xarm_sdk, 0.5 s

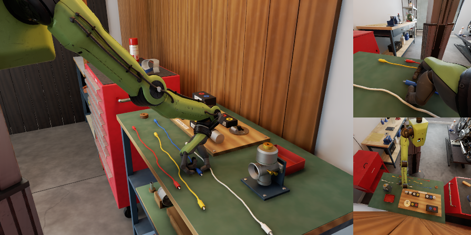R 351 -393 -3, -29 -46 -84, -85 52 0, 10, tips 18 29 106, 18 65 108, 6 43 74, -10 40 66. Base. Camera -303 -796 518, 74 55 -38, 58 -81 -3
arm.set_servo_cartesian([350.7, -393.0, -3.1, 179.9, -33.1, -121.6])
arm.set_gripper_position(88)
arm.move_thumb(17.9, 29.1, 106.4)
arm.move_index(17.5, 64.7, 107.6)
arm.move_middle(6.1, 43.5, 74.3)
arm.move_ring(-9.7, 39.7, 65.7)
base.move(0.0, 0.0, 0.0)

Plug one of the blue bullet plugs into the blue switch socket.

arm.set_servo_cartesian([349.7, -393.1, -5.0, 179.6, -33.1, -121.5])
arm.set_gripper_position(4)
arm.move_thumb(18.0, 37.4, 102.9)
arm.move_index(19.0, 55.6, 103.9)
arm.move_middle(6.1, 43.5, 71.3)
arm.move_ring(-9.8, 40.3, 63.0)
